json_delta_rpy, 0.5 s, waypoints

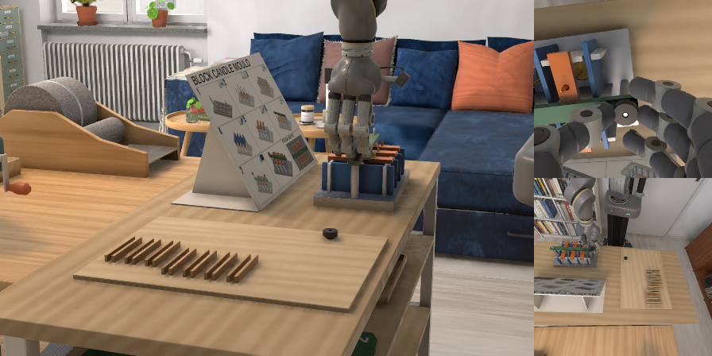R 502 -90 905, 0 0 -100, 2 100 0, 20, tips 0 -20 175, 30 14 176, 0 23 178, -30 12 176. Camera -26 1428 1264, 41 -87 -26, -90 -43 -1

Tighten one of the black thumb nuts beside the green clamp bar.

{"arm": {"position": {"x": -0.5, "y": 2.8, "z": 0.5}, "rotation": {"roll": 0.0, "pitch": 0.0, "yaw": -60.3}, "grip": 0.04, "thumb": {"thumb_x": 0.0, "thumb_y": 6.4, "thumb_z": -1.6}, "index": {"index_x": 0.0, "index_y": 4.1, "index_z": 1.5}, "middle": {"middle_x": 0.0, "middle_y": -7.3, "middle_z": -1.7}, "ring": {"ring_x": 0.0, "ring_y": 3.3, "ring_z": 1.2}}}
